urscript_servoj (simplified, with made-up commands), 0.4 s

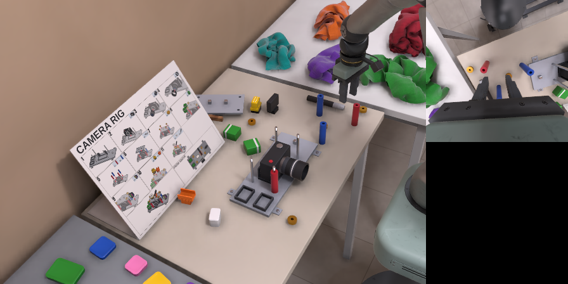R joints 10 13 -24 126 8 42 -25, 370 -203 134, 0 0 -100, 26 97 0, 38. Torso joints 486. Base. Camera -24 941 1063, 47 -57 -68, -83 -55 -10
servoj([0.1757, 0.2321, -0.4180, 2.1928, 0.1468, 0.7398, -0.4328])
rq_move(168)
set_torso([0.486])
set_base([0.000, 0.000, 0.0000])

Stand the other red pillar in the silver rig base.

servoj([0.2683, 0.2929, -0.4225, 2.2059, 0.1934, 0.6731, -0.5663])
rq_move(166)
set_base([0.000, 0.000, 0.0001])
